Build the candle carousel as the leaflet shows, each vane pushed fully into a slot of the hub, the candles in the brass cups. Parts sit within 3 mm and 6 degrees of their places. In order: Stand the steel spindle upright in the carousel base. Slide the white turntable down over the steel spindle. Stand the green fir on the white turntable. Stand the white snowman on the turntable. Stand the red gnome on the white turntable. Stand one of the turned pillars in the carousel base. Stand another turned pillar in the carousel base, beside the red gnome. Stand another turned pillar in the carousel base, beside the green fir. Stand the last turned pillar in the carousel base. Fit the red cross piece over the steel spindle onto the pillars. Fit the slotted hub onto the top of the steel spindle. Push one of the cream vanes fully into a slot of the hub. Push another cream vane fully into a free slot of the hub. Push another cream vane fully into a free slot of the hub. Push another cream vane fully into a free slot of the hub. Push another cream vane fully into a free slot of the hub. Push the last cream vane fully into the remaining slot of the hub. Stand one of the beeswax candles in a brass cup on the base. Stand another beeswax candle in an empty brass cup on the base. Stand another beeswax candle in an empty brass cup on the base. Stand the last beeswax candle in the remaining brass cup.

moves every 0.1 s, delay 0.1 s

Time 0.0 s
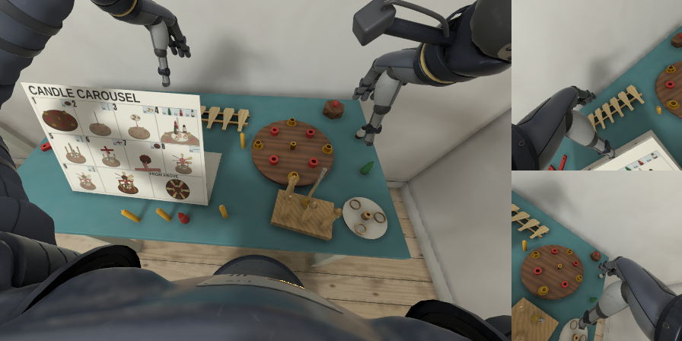C558 R549560318500600500516500599096t515488623i521606624m504606625r487607622l472604602e622528272 L454560357500600500484500401096t515512623i521394624m504394625r487393622l472396602e384549304

hold
R500498500 L500498500
R500495500e500495500 L500495500e500495500
R500490500e500489500 L500490500e500489500
R500485499e500484500 L500484499e500484500
R500481499e500481500 L500480499e500481500
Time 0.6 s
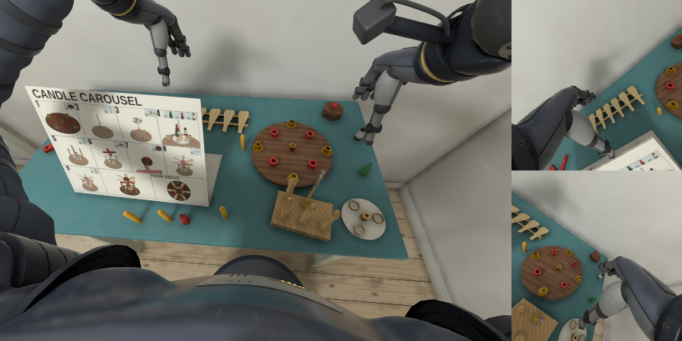C558 R549560318500600500516500599096t515488623i521606624m504606625r487607622l472604602e622528272 L454560357500600500484500401096t515512623i521394624m504394625r487393622l472396602e385550304

R500476500e500479500 L500477500e501478501
R500474500e499478500 L500474500e502478502
R500478500e500480500 L500478500e501480501
R500480500e500480500 L500480500e500480500
R500481500e500480500 L500481500e500480500
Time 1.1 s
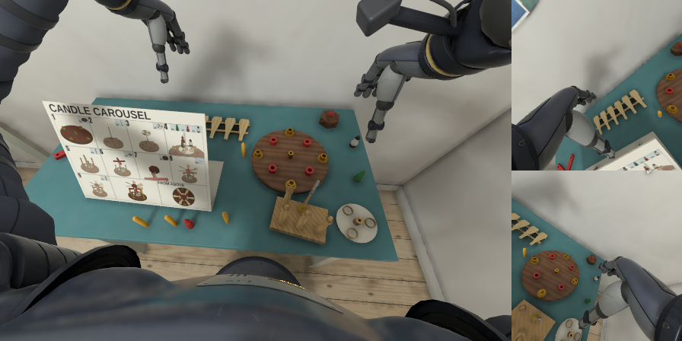C558 R549558318500600500516500599096t515488623i521606624m504606625r487607622l472604602e622528272 L454558357500600500484500401096t515512623i521394624m504394625r487393622l472396602e385549304

R500480500e500480500 L500480500e500480500
R500480500e500480500 L500480500e500480500
R500480500e500480500 L500480500e500480500
R500481500e500481500 L500481500e500481500
R500482500e500482500 L500482499e500481500
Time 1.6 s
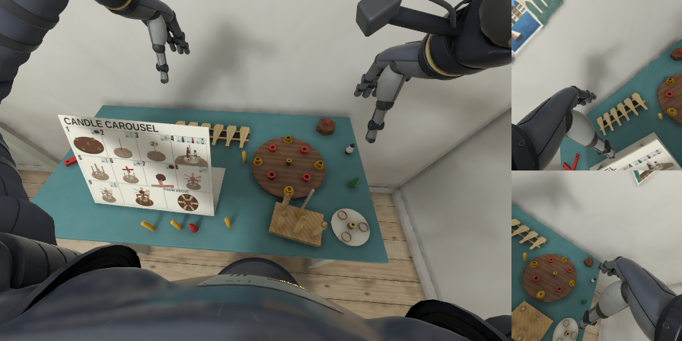C558 R549558318500600500516500599096t515488623i521606624m504606625r487607622l472604602e622528272 L454558357500600500484500401096t515512623i521394624m504394625r487393622l472396602e385549304

R500482500e500482500 L500482500e500482500
R500482499e500482500 L500482500e500482500
R500482499e500482500 L500482500e500482500
R500481500e500481500 L500481500e500481500
R500481500e500481500 L500481500e500481500
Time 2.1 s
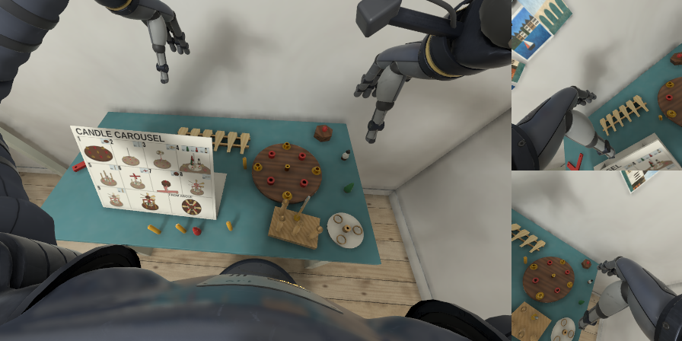C558 R549558317500600500516500599096t515488623i521606624m504606625r487607622l472604602e622528272 L454558357500600500484500401096t515512623i521394624m504394625r487393622l472396602e385549304

R500481500e500481500 L500481499e500481500
R500482500e500481500 L500482499e500481500
R500481500e500481500 L500481500e500481500
R500481500e500481500 L500481500e500481500
R500481500e500481500 L500481500e500481500
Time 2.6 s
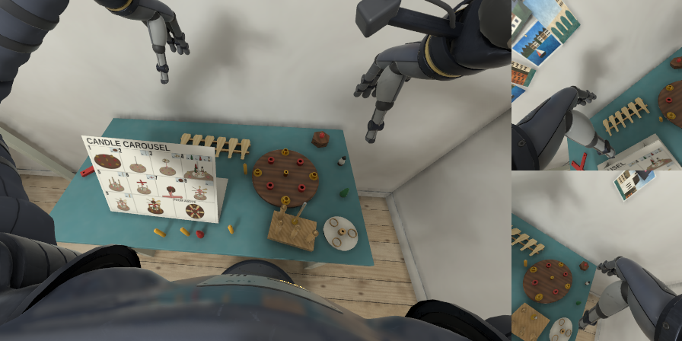C558 R549558318500600500516500599096t515488623i521606624m504606625r487607622l472604602e622528272 L454558357500600500484500401096t515512623i521394624m504394625r487393622l472396602e385549304

R500481500e500481500 L500481500e500481500
R500482499e500482500 L500482500e500482500
R500486499e501484500 L500486500e499483499
R500492500e501489500 L500492500e498488498
hold
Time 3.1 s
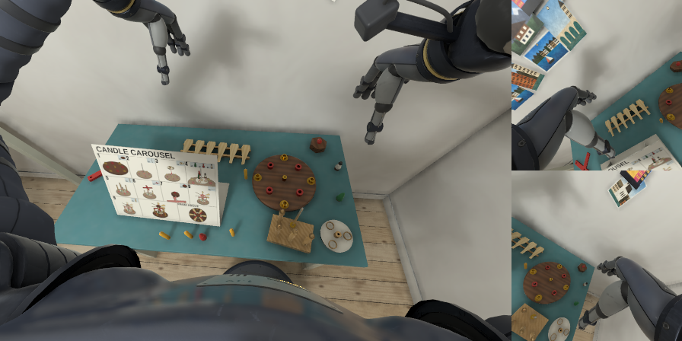C558 R549560318500600500516500599096t515488623i521606624m504606625r487607622l472604602e622528272 L454559357500600500484500401096t515512623i521394624m504394625r487393622l472396602e385549304

L500499500
hold
hold
hold
hold
Re501488493
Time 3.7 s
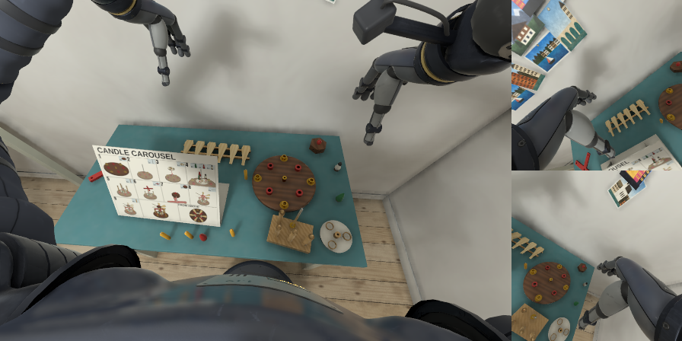C558 R549560318500600500516500599096t515488623i521606624m504606625r487607622l472604602e622527272 L454559357500600500484500401096t515512623i521394624m504394625r487393622l472396602e384548304

Re500477487
Re500475485
Re498476485 L500500499
Re497476484
Re495476485
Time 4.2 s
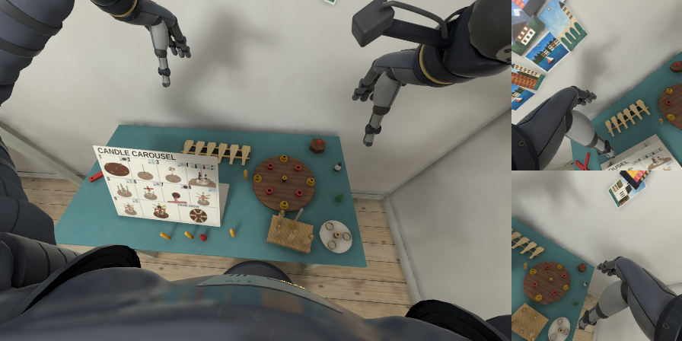C558 R549560318500600500516500599096t515488623i521606624m504606625r487607622l472604602e622518266 L454560357500600500484500401096t515512623i521394624m504394625r487393622l472396602e384548304

Re494476485
Re493476484
Re491476484
Re491478486
hold
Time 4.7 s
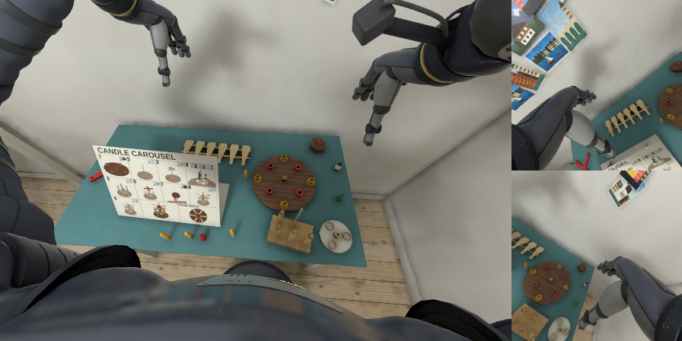C558 R549560318500600500516500599096t515488623i521606624m504606625r487607622l472604602e618504258 L454560357500600500484500401096t515512623i521394624m504394625r487393622l472396602e384548304

hold
hold
R499501501500500502500t500502501i500498501m500498500r500498500l500498501
R495501500500499504500t500510501i500490501m500489500r500489500l500492504
R490502500500499508500t500511501i500489501m500488500r500488500l500492504
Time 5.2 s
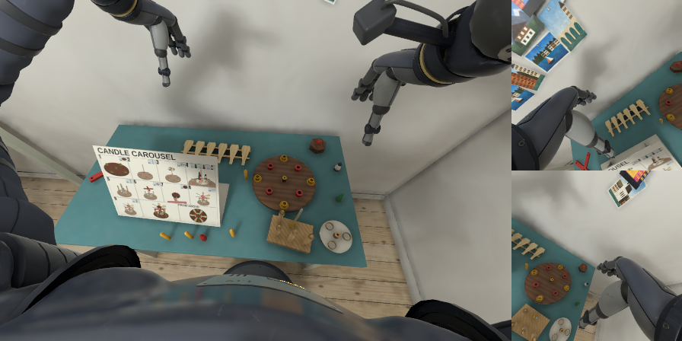C558 R548561318498600500515501599096t515490624i521604625m504605625r487605622l472603603e617502256 L454560357500600500484500401096t515512623i521394624m504394625r487393622l472396602e384548303

R485504501501499511500t500513500i500488500m500488500r500489500
R481506503501498515500t500512500i500489500m500488500r500488500l501494503
R479508503500497518500t500513500i500489500m500488500r500488500l501487503e507513503
R478508503500498519500t500514500i500489500m500488500r500488500l500482502
R478507503501498519500t500512500i500489500m500488500r500488500l500486501
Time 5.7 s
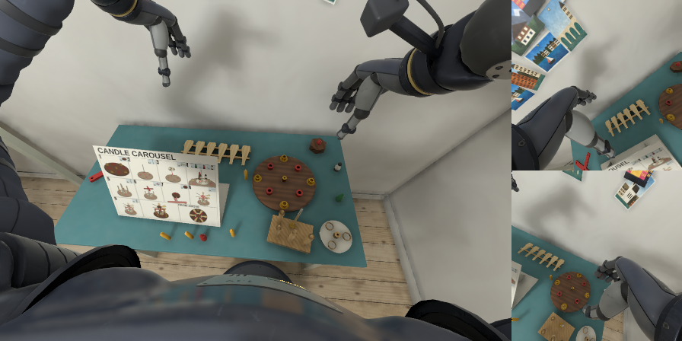C558 R538564319473596500511503599059t515510624i521584626m504584625r488584622l473586609e620507258 L454560357500600500484500401096t515512623i521394624m504394625r487393622l472396602e384549303

R478505503501498519500t500510500i500488500m500488500r500488500l500489500
R479503502501497519500t500509500i500489500m500489500r500489500l500495500
R481501502500497519500t500504500i500494500m500495500r500495500l500496500
R483500502500498519500t500503500i500496500m500497500r500497500l500497500
R485497502501498519500t500501500l500497500
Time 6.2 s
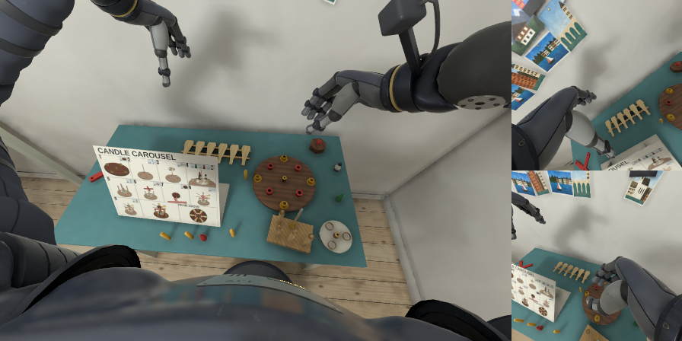C558 R525565320441581499505506600030t515524624i521569626m504569625r488569622l472572609e624517260 L454560357500600500484500401096t515512623i521394624m504394625r487393622l472396602e384549303

R485495501501498519500t500507498i500495499m500497499e506515500
R487493501501498519500t500502500i500499500m500499500
R488493500500498518500i500501500
R491497499500497519500
R494503499501497519500
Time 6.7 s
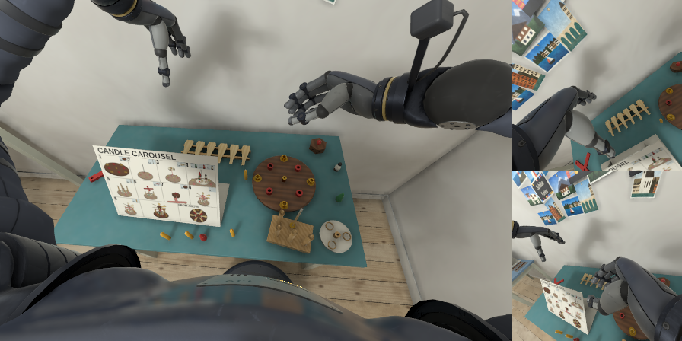C558 R516561321417555496499505600025t515527624i521566625m504567625r488568622l472570609e628526261 L454560357500600500484500401096t515512623i521394624m504394625r487393622l472396602e384548304

R500514497501498518500
R505525494500498516500
R510534491500499513500
R513540490500499510500
R515544489500499508500
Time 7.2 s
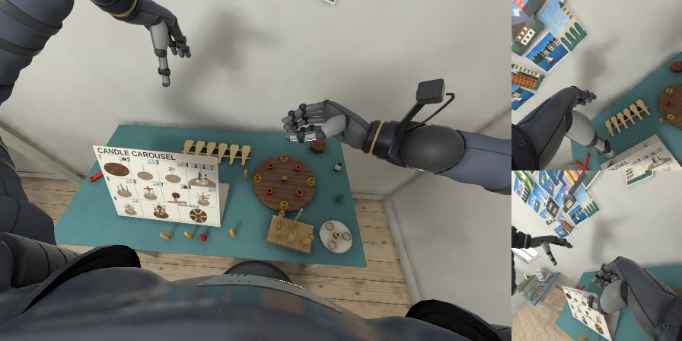C558 R518572318405529493494503600026t515526624i521567625m504567625r488568622l472570609e633549257 L454560357500600500484500401096t515512623i521394624m504394625r487393622l472396602e384548303

R517547489500499507500
R518549489500500506500
R517548489500500505500
R517548489500499505500e497528476
R517549489500499506500e495527480
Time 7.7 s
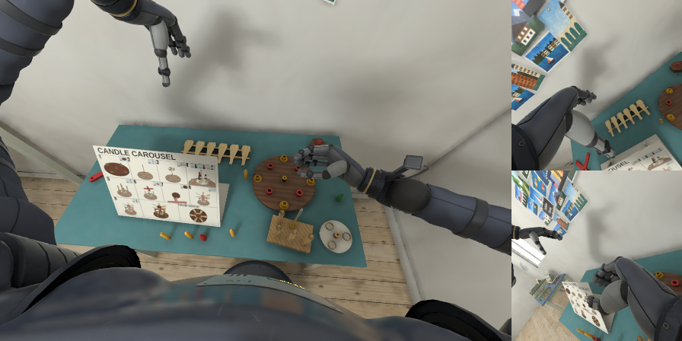C558 R527597312402518492492501600026t515526624i521567625m504567625r488568622l472570609e634569243 L454560357500600500484500401096t515512623i521394624m504394625r487393622l472396602e384549304

R518552488499499506500
R518551489500499506500
R518551489500499505500
R518551489500500505500
R517547489500500505500
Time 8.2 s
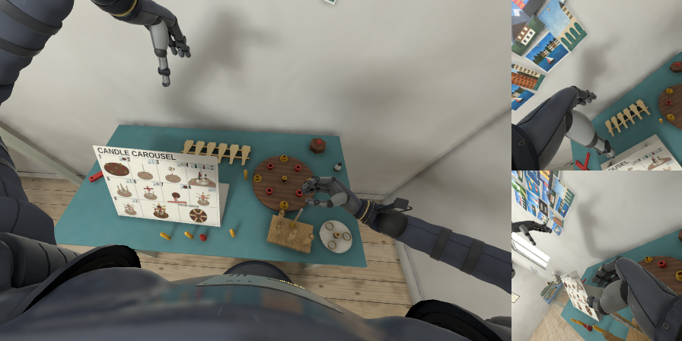C558 R537624306401507490490500600026t515526624i521567625m504567625r488568622l472570609e631581236 L454560357500600500484500401096t515512623i521394624m504394625r487393622l472396602e384548303

R514541490500499505500
R511532493500499504500
R507521496
R504511498
hold
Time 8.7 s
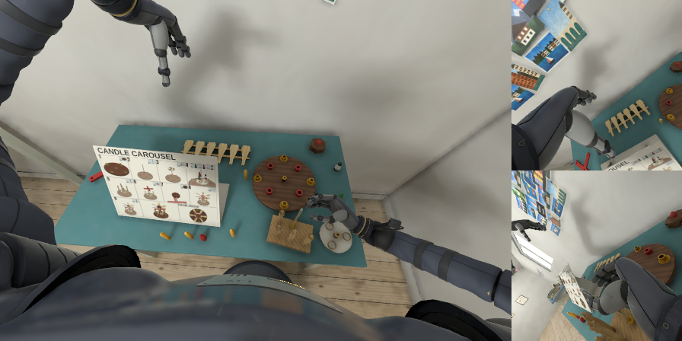C558 R543642302401500490490499599026t515526624i521567625m504567625r488568622l472570609e626591236 L454560357500600500484500401096t515512623i521394624m504394625r487393622l472396602e384548303

R500501499
hold
hold
R496499500
R491499499
R486500498
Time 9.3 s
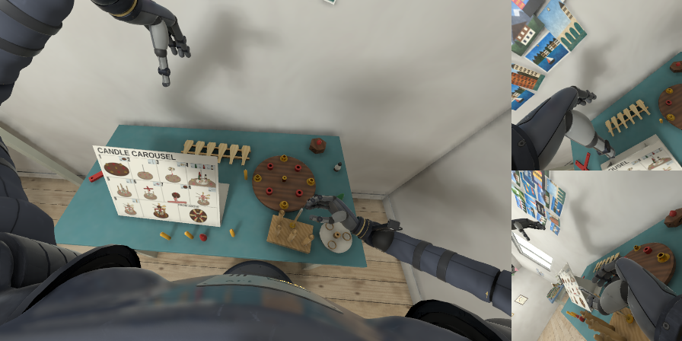C558 R542642302401500490490499599026t515526624i521567625m504567625r488568622l472570609e626591236 L454560357500600500484500401096t515512623i521394624m504394625r487393622l472396602e384548304

R483501498
R484500499
R489500499
R495500499
hold
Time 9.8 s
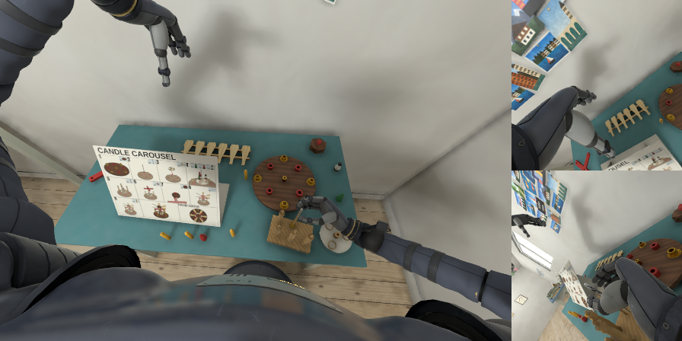C558 R535642301401500490490500599026t515526624i521567625m504567625r488568622l472570609e624594236 L454560357500600500484500401096t515512623i521394624m504394625r487393622l472396602e384548304

hold
R500500500t500504500i500496500m500496500r500495500l500496500
Rt500505500i500495500m500495500l500495500
Rt500505500i500495500m500495500r500494500l500495500
Rt500504500i500495500m500495500r500494500l500494500
R500500500500500501500t500504500i500495500m500495500r500494500l500494500
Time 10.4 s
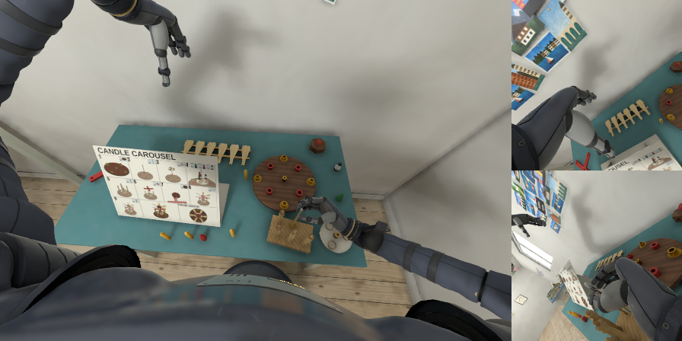C558 R535642301401500490490500599016t515531624i521562625m504562626r488562622l472565609e624594236 L454560357500600500484500401096t515512623i521394624m504394625r487393622l472396602e384548304

Rt500504500i500494500m500494500r500494500l500494500
Rt500505500i500494500m500494500r500494500l500494500
Rt500505500i500494500m500494500r500494500l500494500
Rt500501499m500499499r500494500l501494500
Rt500506498i500498499m500499499r500498499
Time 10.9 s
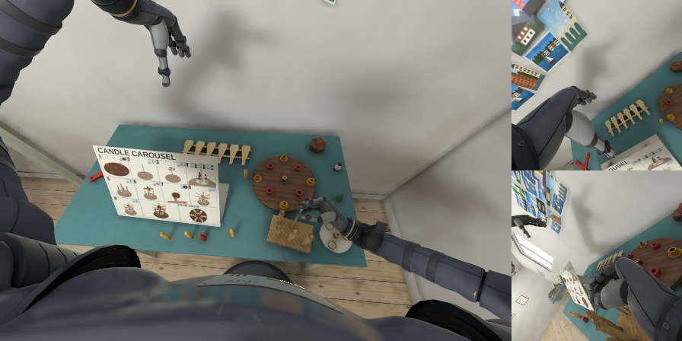C558 R535642301401499490490499599005t515535625i521554626m504554626r487554623l472555610e624595236 L454560357500600500484500401096t515512623i521394624m504394625r487393622l472396602e384548304

Rr500497499
Rt500506498
R500499500r501498499
R500495500m500499499r501497499
R500491500
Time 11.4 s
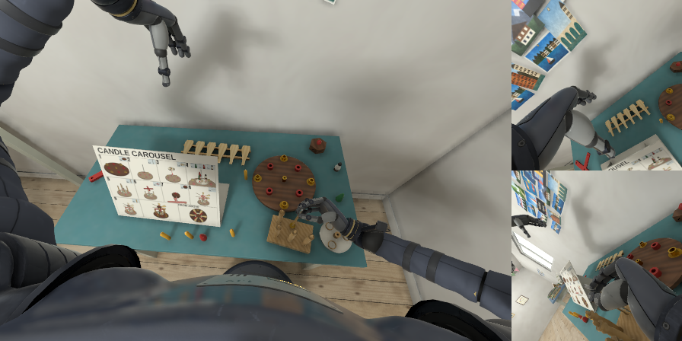C558 R535642301401500490490499599005t515535624i521554626m504555625r487554623l473552610e624595236 L454560357500600500484500401096t515512623i521394624m504394625r487393622l472396602e384548304

R500485500
R500481499
R500483499499500500500
R500488500
R500494501
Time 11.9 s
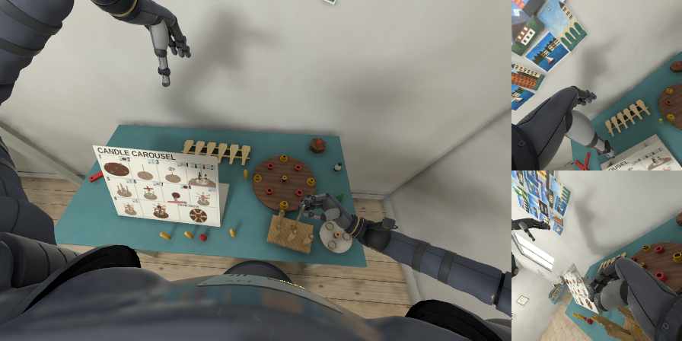C558 R535634301401500490490500599005t515535624i521555626m504554625r488552622l473552610e627590235 L454560357500600500484500401096t515512623i521394624m504394625r487393622l472396602e384548304

hold
hold
hold
R500498504501501500500
R499495509501502500500
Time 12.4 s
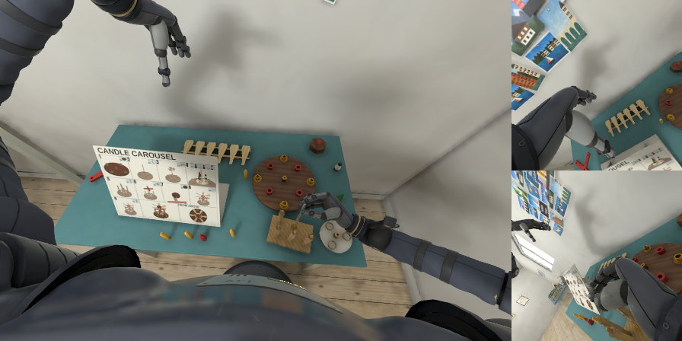C558 R535633301401500490490500599005t515535624i521555626m504554625r488552622l473552610e627589235 L454560357500600500484500401096t515512623i521394624m504394625r487393622l472396602e384548304

R499492518500505500500
R499489528500507499500
R498487537501510499500
R497487544502513500500t501505499
R497490547502514500500
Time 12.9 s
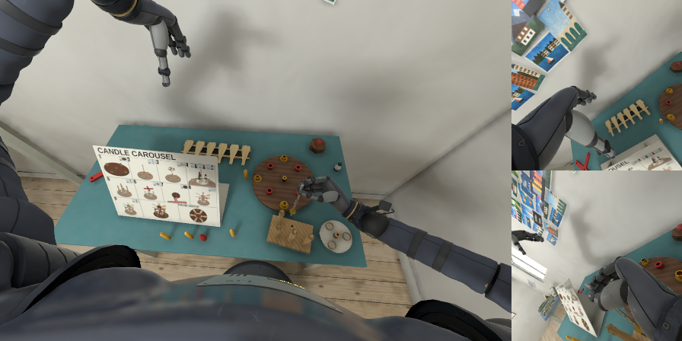C558 R534628316400500503503498600005t515535624i521555626m504554625r488552622l473552610e626592237 L454560357500600500484500401096t515512623i521394624m504394625r487393622l472396602e384548304

R498493549501515499500
R498496550501514499500
R497498548501513499500
R498498542501511499500
R498500534501508500500
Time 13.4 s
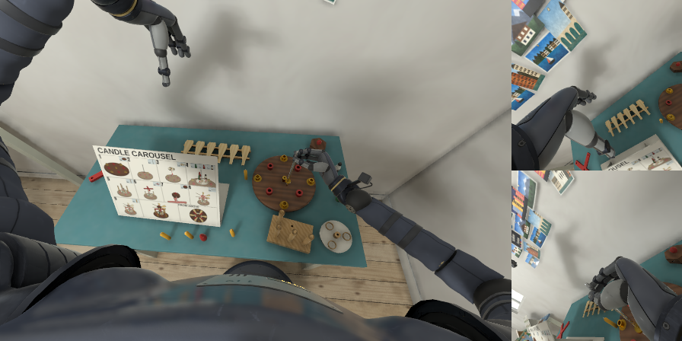C558 R533625343404501527527496596004t515535624i521555626m504554625r488552622l473552610e615605242 L454560357500600500484500401096t515512623i521394624m504394625r487393622l472396602e384548303

R499501523500505500500
R500503513500503500500
R500505506
R500505503
R500506501
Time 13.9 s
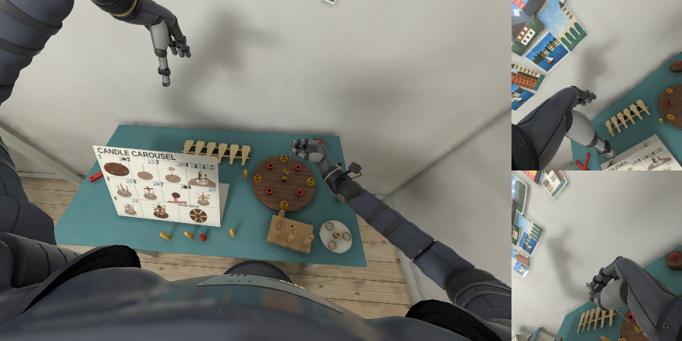C558 R533627353406501533533495594004t515535624i521555626m504554625r488552622l473552610e608611247 L454560357500600500484500401096t515512623i521394624m504394625r487393622l472396602e384548304

R500506500
R500506500
R500505500
R500504499
R500503499
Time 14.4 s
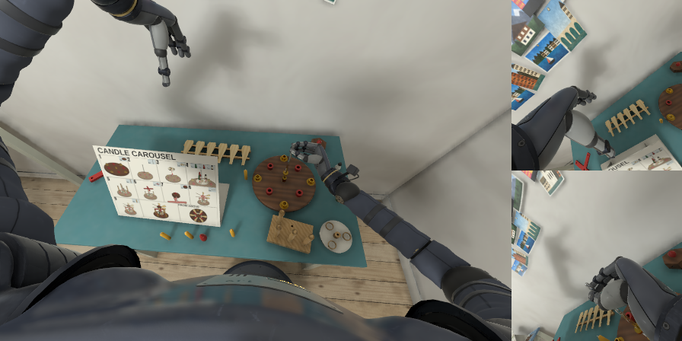C558 R533630353406501533533495594004t515535624i521555626m504554625r488552622l473552610e607611248 L454560357500600500484500401096t515512623i521394624m504394625r487393622l472396602e384548303

hold
hold
hold
R500500501
hold
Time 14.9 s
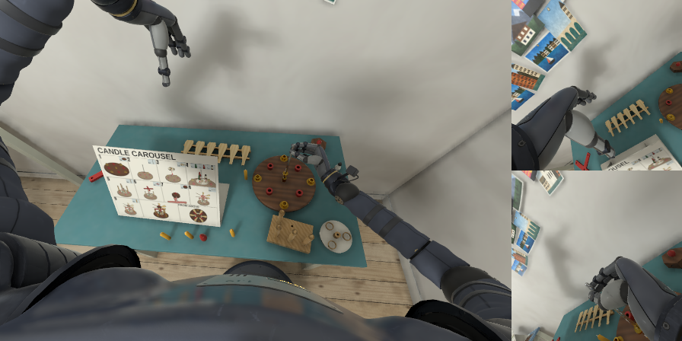C558 R533630353406501533533495594004t515535624i521555626m504554625r488552622l473552610e607611248 L454560357500600500484500401096t515512623i521394624m504394625r487393622l472396602e384548304

R501500500
R501500500
R501500501
R501501501
hold
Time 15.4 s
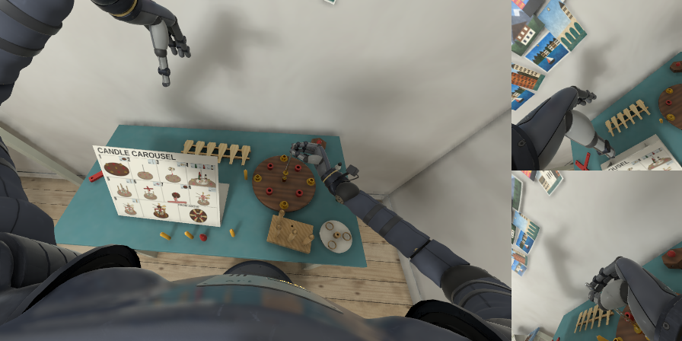C558 R533631354406501533533495594004t515535624i521555626m504554625r488552622l473552610e607611249 L454560357500600500484500401096t515512623i521394624m504394625r487393622l472396602e384548304

hold
hold
R500500500
R501500501
hold
R500501500
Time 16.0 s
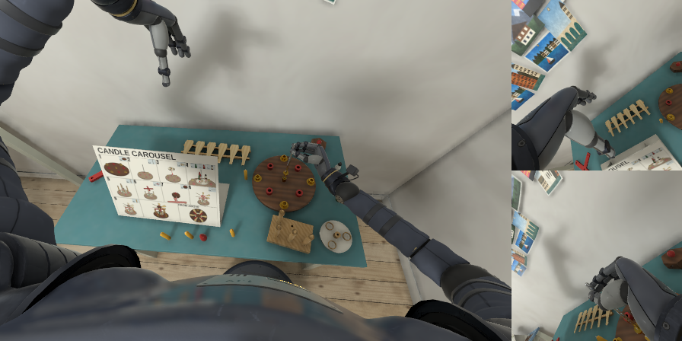C558 R533631354406501533533495594004t515535624i521555626m504554625r488552622l473552610e607611249 L454560357500600500484500401096t515512623i521394624m504394625r487393622l472396602e384548304

R500502500
R500502500
R500502500
R500502499
R500502499
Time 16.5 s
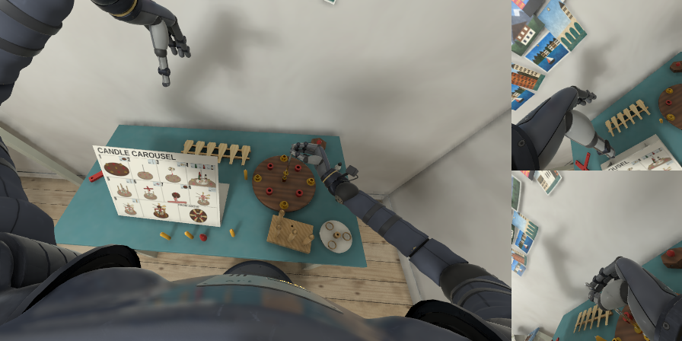C558 R533632354406501533533495594004t516535624i521555626m504554625r488552622l473552610e606611249 L454560357500600500484500401096t515512623i521394624m504394625r487393622l472396602e384548304

hold
hold
R500498500
R500495500
R500495500
hold
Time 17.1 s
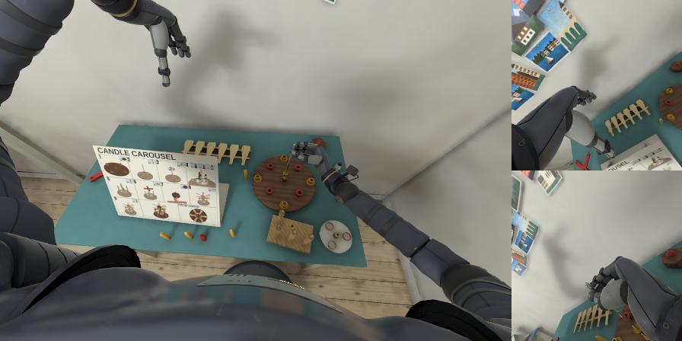C558 R533631354406501533533495594004t516536624i521555626m504554625r488552622l473552610e607611249 L454560357500600500484500401096t515512623i521394624m504394625r487393622l472396602e384548303

hold
hold
Rt499504499i499496498
R501500500
hold
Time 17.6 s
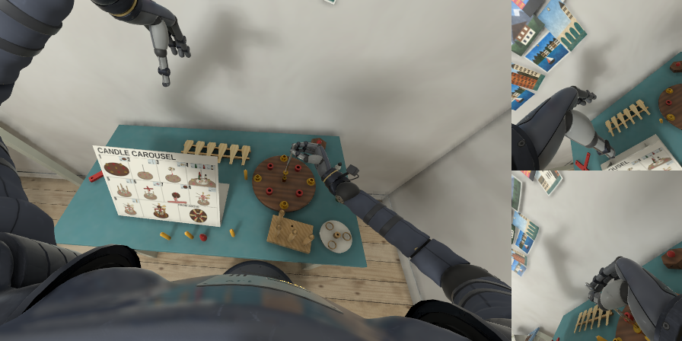C558 R533631354406501533533495594004t515535624i521555625m504554625r488552622l473552610e607611249 L454560357500600500484500401096t515512623i521394624m504394625r487393622l472396602e384548303

Ri500498499
R500500500
hold
R500501500
hold
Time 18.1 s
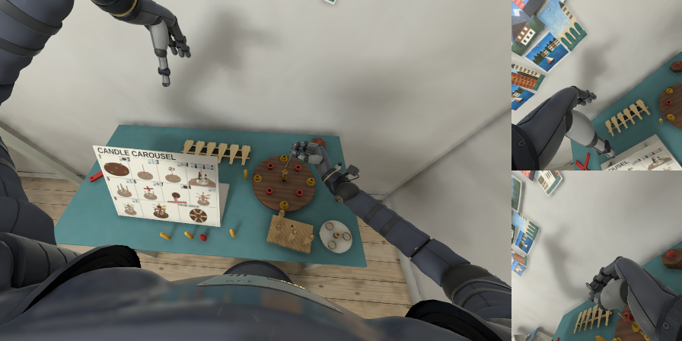C558 R534631354406501533533495594005t515535624i521555625m504554625r488552622l473552610e607611249 L454560357500600500484500401096t515512623i521394624m504394625r487393622l472396602e384548304

R501501500
R500502500
R500503500
hold
R500502499
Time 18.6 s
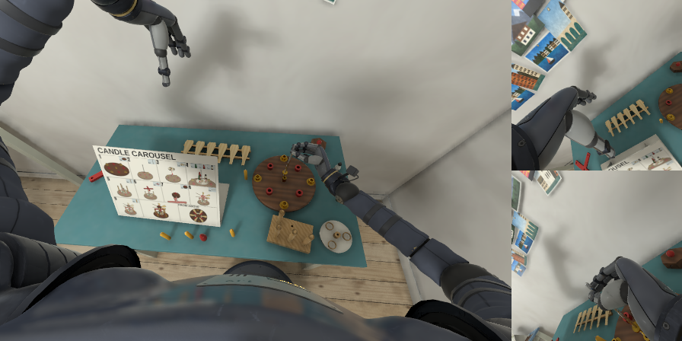C558 R534632354406501533533495594005t515535624i521555625m504554625r488552622l473552610e607611249 L454560357500600500484500401096t515512623i521394624m504394625r487393622l472396602e384548304

hold
hold
hold
R500498500
R500495500
hold
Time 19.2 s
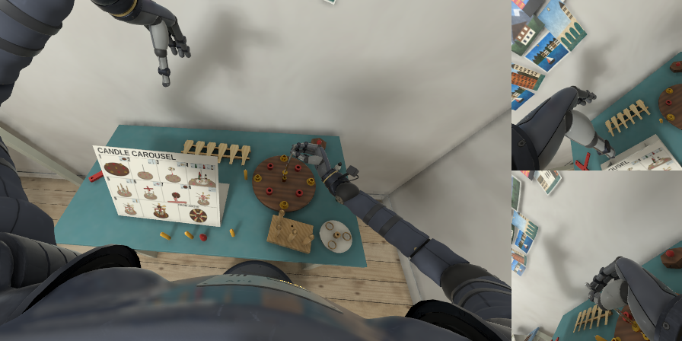C558 R534632354406501533533495594004t515535624i521555625m504554625r488552622l473552610e607611249 L454560357500600500484500401096t515512623i521394624m504394625r487393622l472396602e384548304

hold
hold
hold
R501499500
R502499499
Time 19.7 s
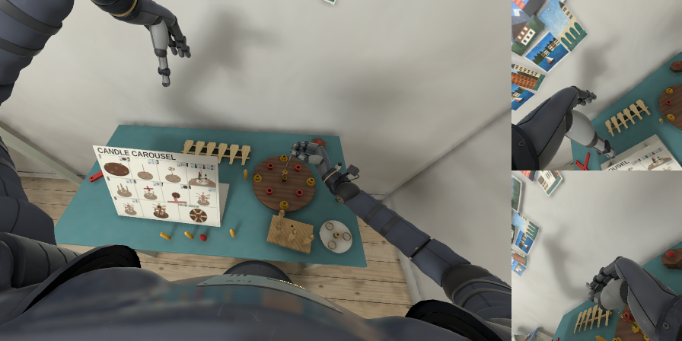C558 R534631354406501533533495594004t515535624i521555625m504554625r488551622l473552610e607611249 L454560357500600500484500401096t515512623i521394624m504394625r487393622l472396602e384548304

hold
R501499499
R502499499
R502500498
R501500498
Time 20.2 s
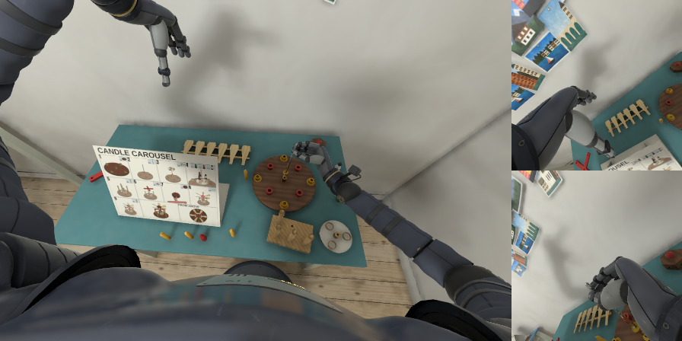C558 R535631353406501533533495594004t515535624i521555625m504554625r488551622l473552610e608610249 L454560357500600500484500401096t515512623i521394624m504394625r487393622l472396602e384548304

R501499499
hold
hold
R500500500
hold
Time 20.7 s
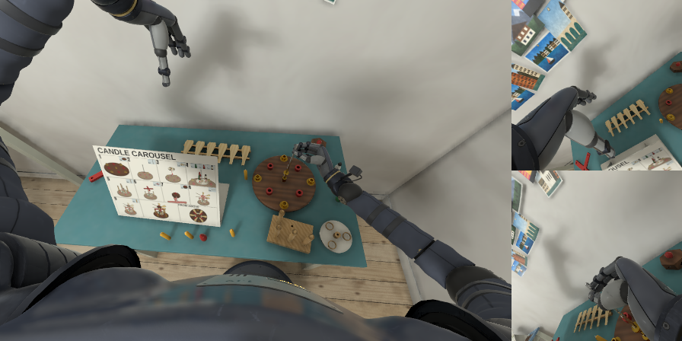C558 R535631353406501533533495594004t515535624i521555625m504554625r488551622l473552610e608610248 L454560357500600500484500401096t515512623i521394624m504394625r487393622l472396602e384548304

hold
R500501499
hold
R500502499
R501502499
R501502499i500499500m500498499
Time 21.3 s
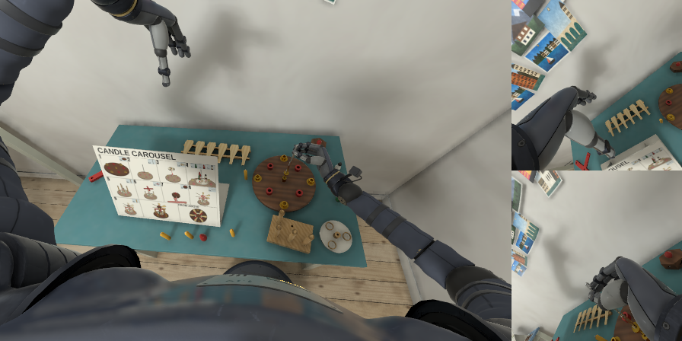C558 R535631353406501533533495594004t515535624i521555625m504554625r488551622l473552610e608610248 L454560357500600500484500401096t515512623i521394624m504394625r487393622l472396602e384548304

R500502500
R500503500
hold
R500502499
hold
